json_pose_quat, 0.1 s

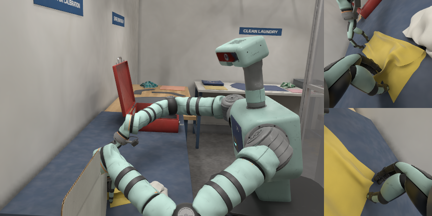R 610 -80 14, 1 0 -100, 95 32 1, 31, tips 12 18 104, 18 61 105, 4 61 105. L 551 136 14, 0 -1 -100, -27 96 -1, 30, tips 12 -18 105, 18 -61 105, 3 -61 105. Base. Camera 357 1011 528, 4 -97 -23, -100 -5 4
{"right": {"position": [0.610, -0.080, 0.014], "rotation": [0.003, 0.582, 0.813, 0.005], "gripper": 0.031, "thumb": [0.012, 0.018, 0.104], "index": [0.018, 0.061, 0.105], "middle": [0.004, 0.061, 0.105]}, "left": {"position": [0.551, 0.136, 0.014], "rotation": [0.001, 0.137, -0.990, 0.005], "gripper": 0.030, "thumb": [0.012, -0.018, 0.105], "index": [0.018, -0.061, 0.105], "middle": [0.003, -0.061, 0.105]}, "base": [0.000, 0.000, 0.000]}

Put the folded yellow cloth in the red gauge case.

{"right": {"position": [0.611, -0.080, 0.013], "gripper": 0.044, "thumb": [0.012, 0.011, 0.104], "index": [0.018, 0.068, 0.105], "middle": [0.004, 0.068, 0.105]}, "left": {"position": [0.551, 0.138, 0.014], "gripper": 0.048, "thumb": [0.013, -0.009, 0.105], "index": [0.018, -0.070, 0.105], "middle": [0.003, -0.070, 0.105]}}
